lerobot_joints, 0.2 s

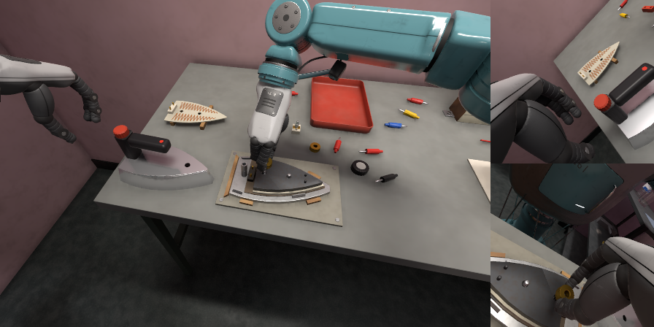R joints 111 23 -96 78 132 -89 -94, 492 -77 868, 0 -1 -100, -85 53 -1, 7, tips 15 32 124, 15 63 125, 7 44 63. L joints 101 63 -68 118 75 -76 34, 546 244 937, 0 0 -100, -94 35 0, 38, tips 15 -20 125, 24 -73 126, 7 -74 126. Torso joints 159. Base. Camera 213 -8 1204, 63 -7 -77, -10 -99 0
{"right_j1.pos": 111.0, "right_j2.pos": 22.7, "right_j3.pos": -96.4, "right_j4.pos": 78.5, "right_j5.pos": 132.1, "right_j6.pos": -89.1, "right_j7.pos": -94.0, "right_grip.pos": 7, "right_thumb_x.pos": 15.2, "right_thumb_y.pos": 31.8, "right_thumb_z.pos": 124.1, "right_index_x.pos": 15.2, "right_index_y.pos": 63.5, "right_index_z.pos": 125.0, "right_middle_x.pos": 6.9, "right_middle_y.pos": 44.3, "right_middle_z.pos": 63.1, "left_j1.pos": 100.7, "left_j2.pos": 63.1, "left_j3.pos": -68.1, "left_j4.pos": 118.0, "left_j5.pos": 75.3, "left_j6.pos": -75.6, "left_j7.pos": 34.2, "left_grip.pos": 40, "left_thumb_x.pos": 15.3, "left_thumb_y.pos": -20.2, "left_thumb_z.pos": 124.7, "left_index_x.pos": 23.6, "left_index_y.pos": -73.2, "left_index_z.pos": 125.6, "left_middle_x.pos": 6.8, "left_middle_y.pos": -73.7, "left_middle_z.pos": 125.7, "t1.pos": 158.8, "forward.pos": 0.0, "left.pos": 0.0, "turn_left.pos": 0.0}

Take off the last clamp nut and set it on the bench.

{"right_j1.pos": 113.1, "right_j2.pos": 32.5, "right_j3.pos": -97.8, "right_j4.pos": 87.3, "right_j5.pos": 131.6, "right_j6.pos": -73.6, "right_j7.pos": -73.7, "right_grip.pos": 0, "right_thumb_x.pos": 16.4, "right_thumb_y.pos": 47.0, "right_thumb_z.pos": 119.3, "right_index_x.pos": 17.3, "right_index_y.pos": 48.4, "right_index_z.pos": 120.1, "right_middle_x.pos": 6.9, "right_middle_y.pos": 44.4, "right_middle_z.pos": 63.1, "left_j1.pos": 100.7, "left_j2.pos": 63.1, "left_j3.pos": -68.1, "left_j4.pos": 118.0, "left_j5.pos": 75.3, "left_j6.pos": -75.7, "left_j7.pos": 34.3, "left_grip.pos": 40, "left_thumb_x.pos": 15.4, "left_thumb_y.pos": -19.8, "left_thumb_z.pos": 124.7, "left_index_x.pos": 24.0, "left_index_y.pos": -73.2, "left_index_z.pos": 125.6, "left_middle_x.pos": 7.5, "left_middle_y.pos": -73.7, "left_middle_z.pos": 125.7, "t1.pos": 158.5, "forward.pos": -0.1, "left.pos": -0.1, "turn_left.pos": 0.0}
